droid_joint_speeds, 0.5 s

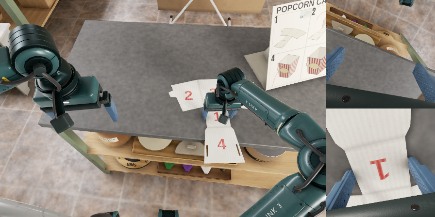R joints -44 133 32 92 -60 70 -155, 484 -349 862, 1 0 -100, 1 100 0, 84. L joints 148 13 -106 82 -34 97 -114, 355 14 1126, -1 -3 -100, -3 100 -3, 110. Torso joints 242. Base. Camera 121 -170 1556, 50 2 -86, -3 -100 -4

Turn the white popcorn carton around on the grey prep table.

[-0.01, 0.16, 0.00, -0.01, 0.10, -0.05, 1.05, 0.26, -0.11, 0.30, -0.03, 0.18, 0.10, -0.42, 0.32, 0.00, 0.002, 0.000, 0.000, 0.000]
